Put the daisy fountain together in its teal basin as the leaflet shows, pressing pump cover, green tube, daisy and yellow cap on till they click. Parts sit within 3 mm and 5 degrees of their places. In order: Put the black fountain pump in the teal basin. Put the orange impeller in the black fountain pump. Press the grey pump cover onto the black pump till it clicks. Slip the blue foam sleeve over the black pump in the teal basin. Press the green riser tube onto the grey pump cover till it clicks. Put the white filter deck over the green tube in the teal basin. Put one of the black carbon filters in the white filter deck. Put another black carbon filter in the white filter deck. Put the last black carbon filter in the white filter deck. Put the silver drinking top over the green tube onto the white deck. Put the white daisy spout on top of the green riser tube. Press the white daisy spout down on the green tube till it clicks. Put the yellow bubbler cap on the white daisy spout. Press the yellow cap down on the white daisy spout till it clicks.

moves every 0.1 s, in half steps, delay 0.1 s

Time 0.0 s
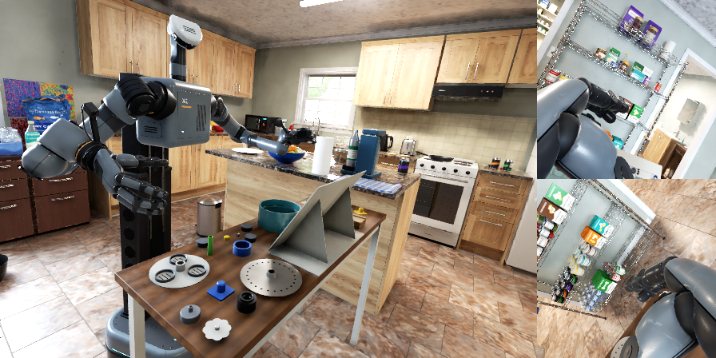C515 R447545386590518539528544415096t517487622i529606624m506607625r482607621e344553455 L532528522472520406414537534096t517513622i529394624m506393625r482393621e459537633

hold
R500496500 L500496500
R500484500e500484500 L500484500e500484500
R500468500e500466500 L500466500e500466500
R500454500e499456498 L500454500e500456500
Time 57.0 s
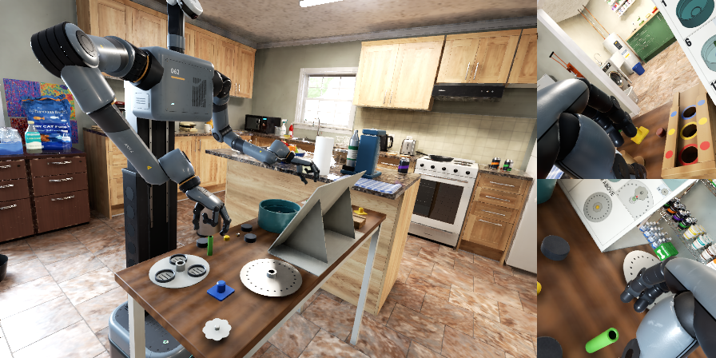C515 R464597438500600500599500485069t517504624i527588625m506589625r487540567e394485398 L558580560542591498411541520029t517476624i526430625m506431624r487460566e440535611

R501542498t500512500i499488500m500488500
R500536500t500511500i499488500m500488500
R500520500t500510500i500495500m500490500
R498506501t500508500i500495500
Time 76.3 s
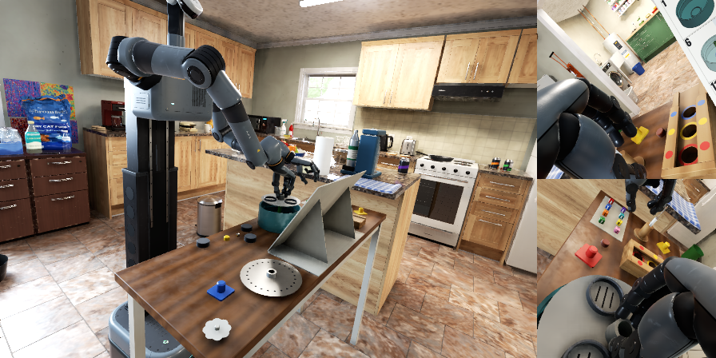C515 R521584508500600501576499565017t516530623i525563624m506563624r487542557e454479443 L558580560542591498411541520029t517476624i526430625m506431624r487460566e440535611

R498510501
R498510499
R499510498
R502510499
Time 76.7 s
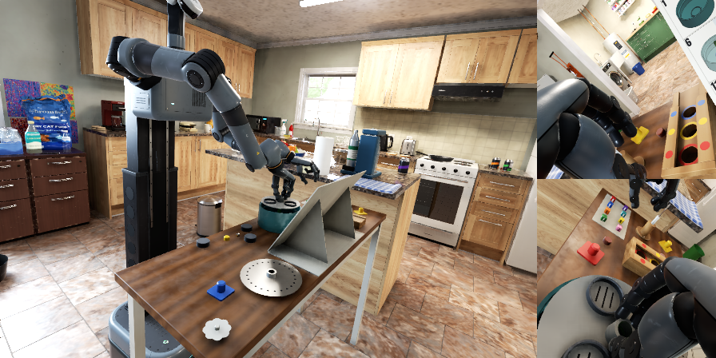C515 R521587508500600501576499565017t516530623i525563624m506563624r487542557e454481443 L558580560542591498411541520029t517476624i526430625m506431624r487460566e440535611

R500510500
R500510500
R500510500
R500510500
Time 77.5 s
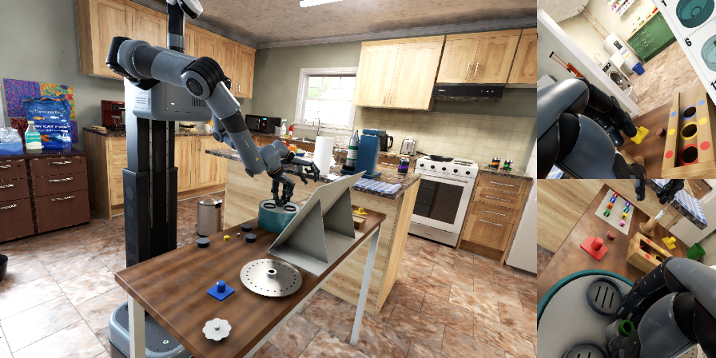C515 R521592508500600501576499565017t516530623i525563624m506563624r487542557e454486444 L558580560542591498411541520029t517476624i526430625m506431624r487460566e440535611

R500510500
R499510498
R500510500
R500512500
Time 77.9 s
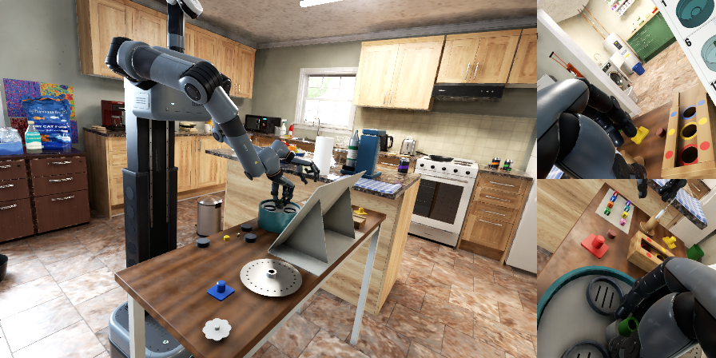C515 R521594508501600501576498565017t516530623i525563624m506563624r487542557e453489444 L558580560542591498411541520029t517476624i526430625m506431624r487460566e440535611

R500510500
R499510498
R499510498
R500506500
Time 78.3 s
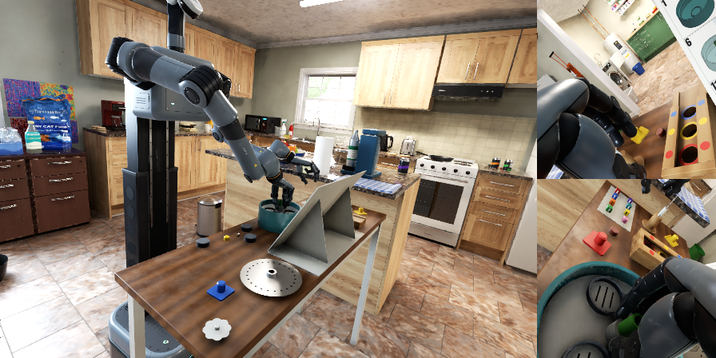C515 R521596508501600501576498565017t516530623i525563624m506563624r487542557e453492444 L558580560542591498411541520029t517476624i526430625m506431624r487460566e440535611

R500504500
R500504500
R498504501
R498506501
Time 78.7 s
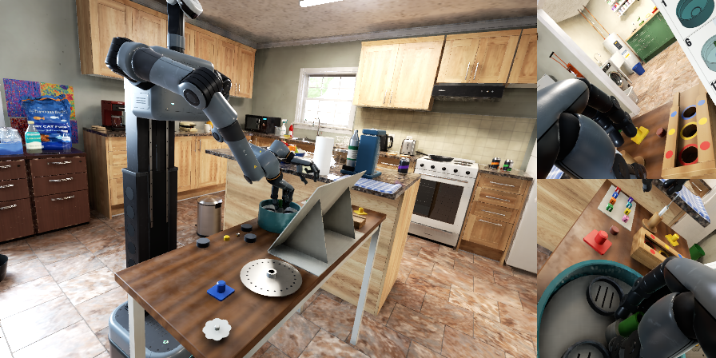C515 R521597508501600501576498565017t516530623i525563624m506562624r487542557e452492444 L558580560542591498411541520029t517476624i526430625m506431624r487460566e440535611

R500508500
hold
Rt505526490i499487496m500488495r500501499
hold
hold
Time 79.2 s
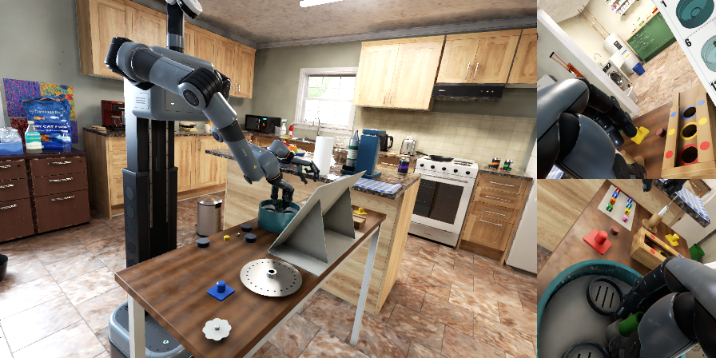C515 R521597508501600501576498565016t517530623i525563624m506562624r486543556e452493444 L558580560542591498411542520029t517476624i526430625m506431624r487460566e440535611

R498504501t502513496i499493498m500494498
R498502501t499500500i500499500m500499500r500499501
R500500500t500499500i500501500m500501500
Rt500499500i500502500m500501500
R498496499t500499500i500502500m500502500
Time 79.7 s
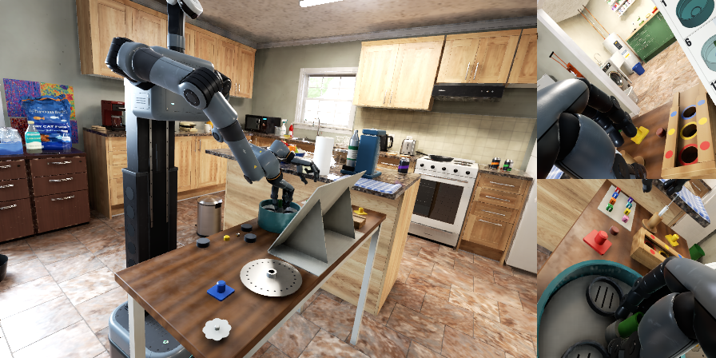C515 R521597508501600501576498565020t516528623i525564625m506564625r487542557e453492444 L558580560542591498411541520029t517476624i526430625m506431624r487460567e440535611

R498488499t500497500i500502500m500503500
R498468499t500491500i501509500m500509500r500499503
R492450494499502498500t500487500i501513500m500514500r500499505
R473444479502506487500t500485500i501516500m500516500r500499505
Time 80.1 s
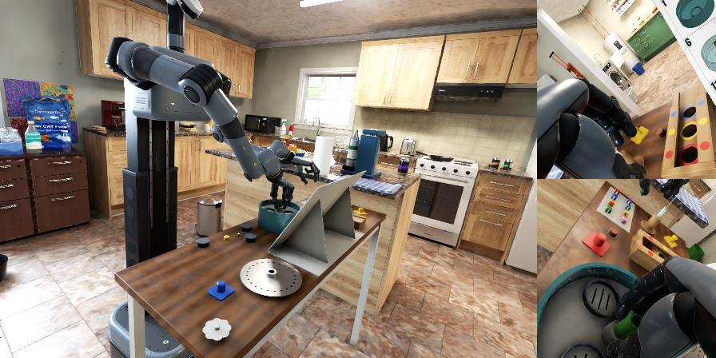C515 R521592507502600501576498565033t516522623i526571625m506571625r487541559e453486441 L558580560542591498411541520029t517476624i526430625m506431624r487460566e440535611

R449452461505512476500i501510500r500499505e433524391
R426474440508516464500r500499504e384580375
R412500428509520458500r500500503e340622386
R406518419508522462500e322618419
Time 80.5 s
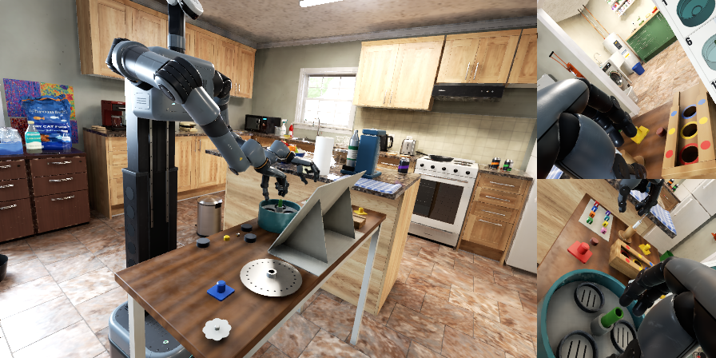C515 R509584498523597504580479557058t516510623i527584625m506584625r487540565e429501416 L558580560542591498411541520029t517476624i526430625m506431624r487460567e440535612

R404524420506522471500e327588449
R405526424503522482500e347552468
R407526423502522493500e372518475
R409526423501522504500e395490477
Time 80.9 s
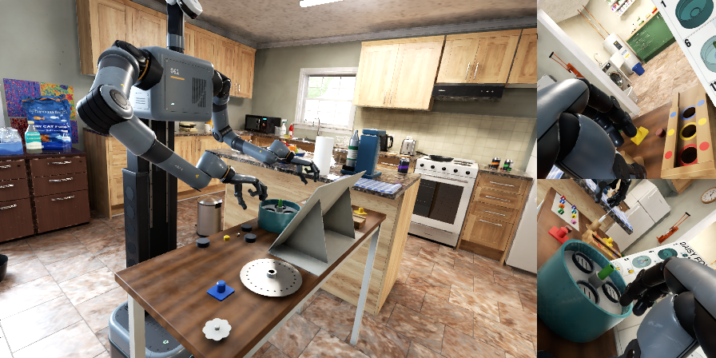C515 R489588480541591501583462542058t516509623i527584625m506584625r487540566e395512407 L558579560542591498411541520029t517476624i526430625m506431624r487460566e440535611

R408526421501522512500e414472477
R410524420502520522500e431454477
R413522423505518532500e448442478
R421532429505518538500e467444480
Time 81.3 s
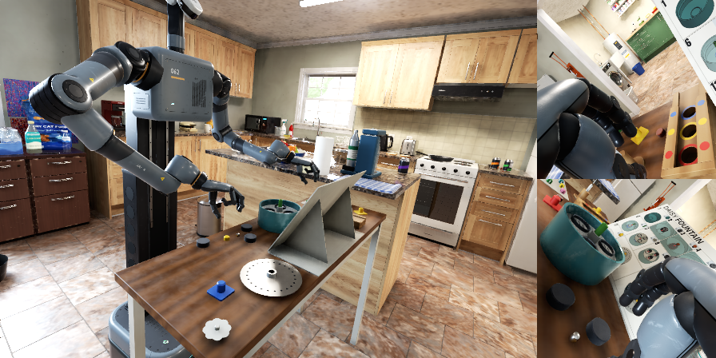C515 R468593463530596497592472527058t516509623i527584625m506584625r487540566e379503402 L558579560542591498411541520029t517476624i526430625m506431624r487460566e440535611

R433542436505518540500e490456486
R459546458504514534500
R481544478503510524500
R494528493501506512500
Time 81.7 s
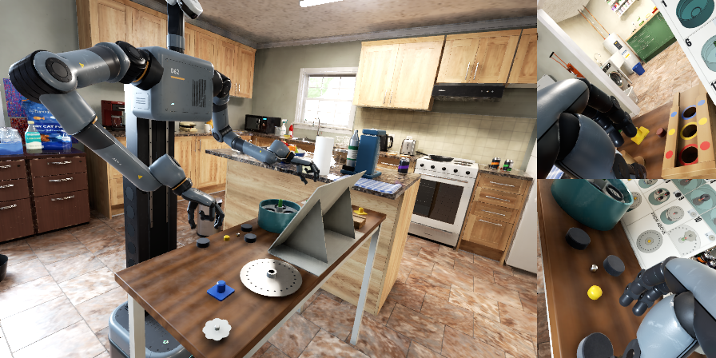C515 R455602452503600500599497515058t516509623i527584625m506584625r487540566e380498401 L558580560542591498411541520029t517476624i526430625m506431624r487460566e440535611

R499508498499502504500
hold
hold
R501520504
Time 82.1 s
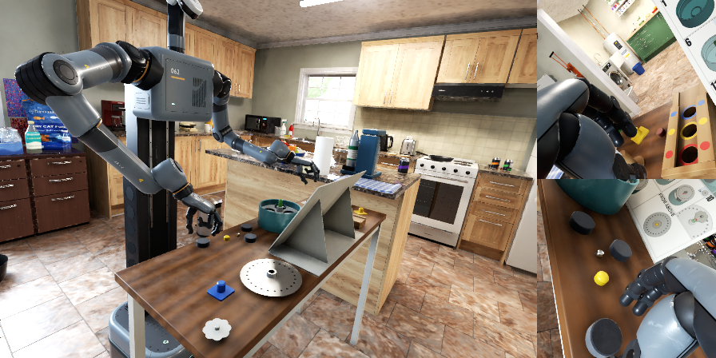C515 R455604451500600500599500514058t516509623i527584625m506584625r487540566e381498401 L558580560542591498411541520029t517476624i526430625m506431624r487460566e440535611

R504540505
R501544504
R500538500
R500522500
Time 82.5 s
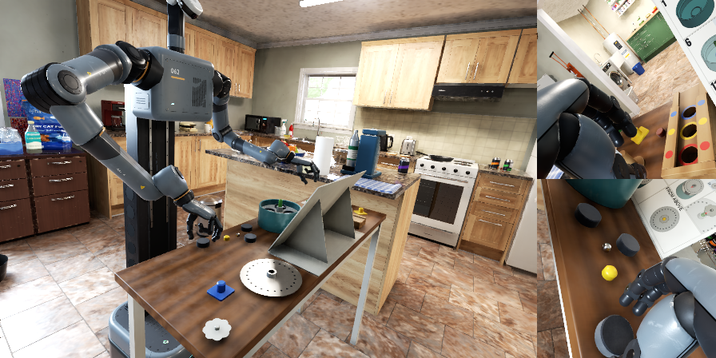C515 R455612452500600500599500514058t516509623i527584625m506584625r487540566e382505403 L558580560542591498411541520029t517476624i526430625m506431624r487460566e440535611

hold
hold
hold
R500500500t501507500i499495500m500494500
Rt501512500i499489500m500489500
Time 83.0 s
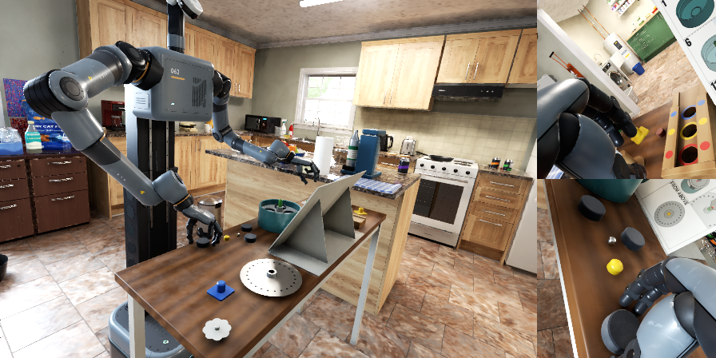C515 R455614452500600500599500514056t516511623i527582625m506583625r487540566e382506403 L558580560542591498411541520029t517476624i526430625m506431624r487460566e440535611

Rt500512500i499488500m500488500
Rt500511500i499488500m500488500
Rt500499500i500499500m500499500
Rt501505499i500499499m500499499r500500499
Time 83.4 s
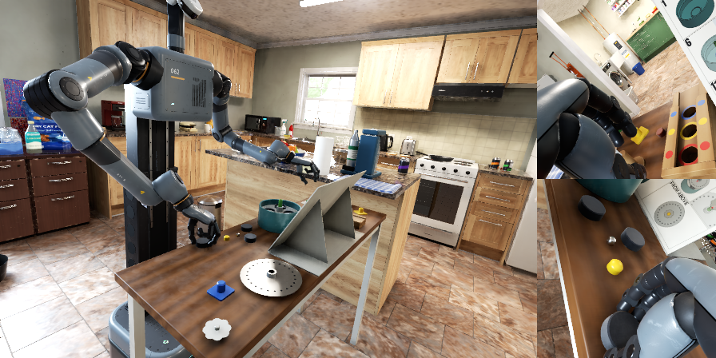C515 R455614452500600500599500514040t517517624i526573625m506573625r487540566e382506403 L558580560542591498411541520029t517476624i526430625m506431624r487460566e440535611

Rt501513498i500496499m500497498r500500497
Rt501516497i500494499m500494498
Ri499493499m500493498r500500497
Rt501516497i499490498m500490497r500500497
Rr500500497
